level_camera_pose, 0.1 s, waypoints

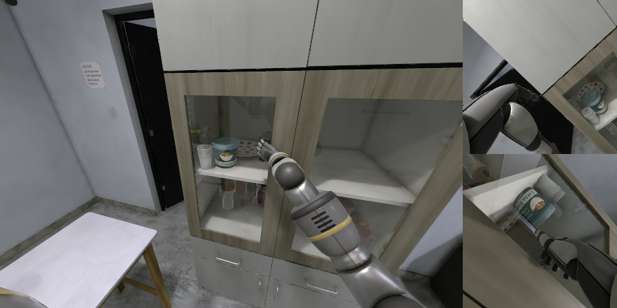R 165 225 544, 54 -4 84, -84 0 54, 0, tips 54 81 67, 20 68 88, 4 70 93, -11 66 89, -26 57 76. L -279 -126 309, 8 90 43, -21 43 -88, 81, tips 13 10 103, 18 -89 104, 3 -89 105, -11 -90 102, -24 -88 86. Camera 1483, 0 41 91, 100 0 0
R541556386554496584416500554000t500500500i500500500m500500500r500500500l500500500 L430469327508590543479543412081t500500500i500500500m500500500r500500500l500500500

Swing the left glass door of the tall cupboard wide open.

R549557385554496584416500554000t499501500i499500500m500501501
